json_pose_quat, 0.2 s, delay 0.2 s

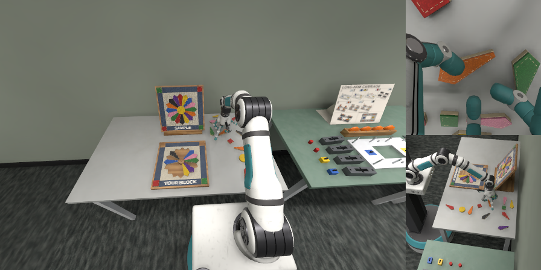R 715 -5 51, 0 0 -100, 78 62 0, 40, tips 0 -28 132, 113 -37 129, 16 23 132, -16 23 133, -113 -36 129. Base. Camera 22 182 797, 66 -4 -75, -5 -100 0
{"arm": {"position": [0.715, -0.005, 0.051], "rotation": [0.001, -0.433, -0.901, 0.000], "gripper": 0.040, "thumb": [0.000, -0.028, 0.132], "index": [0.113, -0.037, 0.129], "middle": [0.016, 0.023, 0.132], "ring": [-0.016, 0.023, 0.133], "little": [-0.113, -0.036, 0.129]}, "base": [0.000, 0.000, 0.000]}

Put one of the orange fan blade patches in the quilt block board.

{"arm": {"position": [0.731, -0.022, 0.043], "rotation": [-0.003, -0.430, -0.903, -0.001], "thumb": [0.000, -0.028, 0.133], "index": [0.113, -0.037, 0.130], "little": [-0.112, -0.036, 0.129]}}
